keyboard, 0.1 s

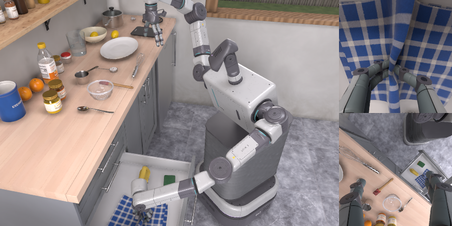R -89 592 1392, 0 100 0, 54 0 -84, 126, tips 0 -75 146, 12 74 147, -12 74 147. L -137 1292 798, 0 100 0, -98 0 21, 1, tips 0 3 143, 12 -15 145, -12 -15 145. Camera 1312, 0 61 79, 100 0 0

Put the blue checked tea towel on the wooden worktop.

L> r2 x1
